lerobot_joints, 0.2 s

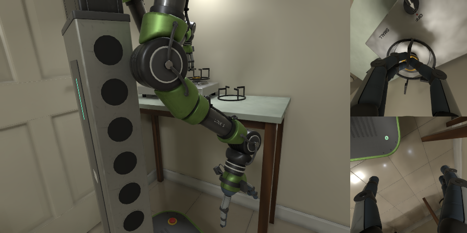R joints 8 -25 79 -3 -79 -6, 193 -238 581, 25 0 -97, 97 0 25, 126, tips 0 -75 146, 12 74 147, -12 74 147. L joints 21 18 109 -21 -101 -142, 524 417 1001, -1 -15 -99, 38 91 -14, 0, tips 0 8 144, 12 -8 145, -12 -8 146. Torso joints 661. Base. Camera -250 -578 1056, 52 81 -28, 83 -56 -6
{"right_j1.pos": 7.6, "right_j2.pos": -25.4, "right_j3.pos": 79.2, "right_j4.pos": -3.5, "right_j5.pos": -79.2, "right_j6.pos": -6.3, "right_grip.pos": 100, "right_thumb_x.pos": 0.0, "right_thumb_y.pos": -74.9, "right_thumb_z.pos": 145.6, "right_index_x.pos": 11.5, "right_index_y.pos": 73.7, "right_index_z.pos": 146.7, "right_middle_x.pos": -11.5, "right_middle_y.pos": 73.7, "right_middle_z.pos": 146.7, "left_j1.pos": 21.5, "left_j2.pos": 18.0, "left_j3.pos": 108.7, "left_j4.pos": -21.0, "left_j5.pos": -101.1, "left_j6.pos": -141.8, "left_grip.pos": 0, "left_thumb_x.pos": 0.0, "left_thumb_y.pos": 7.7, "left_thumb_z.pos": 143.7, "left_index_x.pos": 11.5, "left_index_y.pos": -8.4, "left_index_z.pos": 145.3, "left_middle_x.pos": -11.5, "left_middle_y.pos": -8.5, "left_middle_z.pos": 145.9, "t1.pos": 661.0, "forward.pos": 0.0, "left.pos": 0.0, "turn_left.pos": 0.0}

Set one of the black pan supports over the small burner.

{"right_j1.pos": 7.7, "right_j2.pos": -25.4, "right_j3.pos": 79.1, "right_j4.pos": -3.5, "right_j5.pos": -79.2, "right_j6.pos": -6.3, "right_grip.pos": 100, "right_thumb_x.pos": 0.0, "right_thumb_y.pos": -74.8, "right_thumb_z.pos": 145.6, "right_index_x.pos": 11.5, "right_index_y.pos": 73.6, "right_index_z.pos": 146.8, "right_middle_x.pos": -11.5, "right_middle_y.pos": 73.6, "right_middle_z.pos": 146.8, "left_j1.pos": 21.6, "left_j2.pos": 17.1, "left_j3.pos": 106.7, "left_j4.pos": -20.6, "left_j5.pos": -98.6, "left_j6.pos": -141.0, "left_grip.pos": 0, "left_thumb_x.pos": 0.0, "left_thumb_y.pos": -23.4, "left_thumb_z.pos": 122.6, "left_index_x.pos": 11.5, "left_index_y.pos": 18.1, "left_index_z.pos": 130.0, "left_middle_x.pos": -11.5, "left_middle_y.pos": 20.4, "left_middle_z.pos": 128.0, "t1.pos": 661.0, "forward.pos": 0.0, "left.pos": 0.0, "turn_left.pos": 0.0}
